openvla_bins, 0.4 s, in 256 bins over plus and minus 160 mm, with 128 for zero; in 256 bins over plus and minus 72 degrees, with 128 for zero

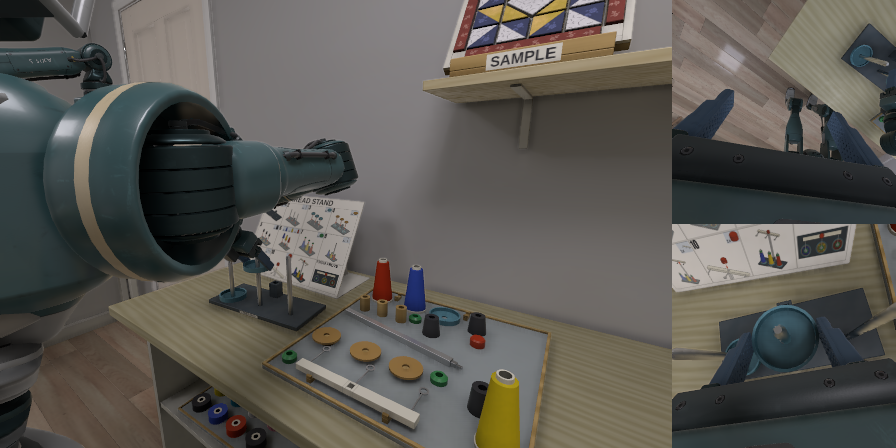R -206 101 848, 34 60 73, 86 11 -49, 73. L -581 -193 827, 1 98 22, 98 3 -19, 110. Base. Camera 1217, -1 -98 -22

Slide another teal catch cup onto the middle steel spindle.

128 186 142 128 128 128 156 128 128 128 128 128 128 255 128 128 128
